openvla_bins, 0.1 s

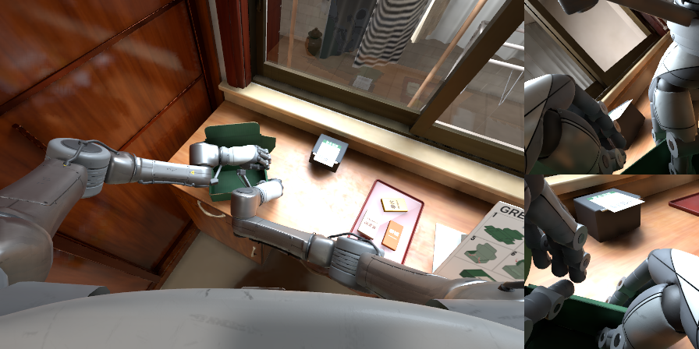R 20 33 907, -15 -9 98, 98 -13 14, 4, tips 17 39 134, 23 59 134, 7 59 134, -11 59 130. L 7 -29 866, 56 28 78, -81 35 46, 0, tips 18 -45 132, 24 -60 134, 7 -61 134, -11 -63 131. Base. Head 2 58. Camera 816, 0 -53 -85

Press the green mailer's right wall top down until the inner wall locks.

128 128 128 128 128 128 0 128 128 128 128 128 128 128 128 128 128 128 128 128 128 128 128 128 128 12 128 131 129 128 128 128 128 128 128 128 128 128 128 128 128 128 128
